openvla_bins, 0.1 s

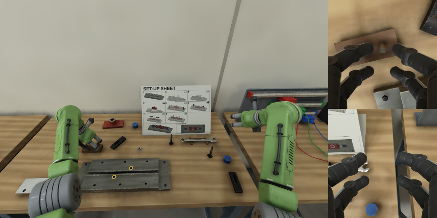R 359 58 700, -1 16 99, 100 -2 2, 39, tips 18 -28 147, 18 28 147, -18 28 147, -18 -28 147. L -374 198 781, 5 68 73, 97 14 -19, 23, tips 18 20 146, 18 -20 147, -18 -20 147, -18 20 147. Base. Camera 663, 0 -81 -58

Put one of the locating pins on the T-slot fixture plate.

128 128 128 128 128 128 80 128 128 128 128 128 128 128 128 128 128 128 128 128 129 128 128 128 128 30 128 127 128 128 129 128 128 129 128 128 127 128 128 128 128
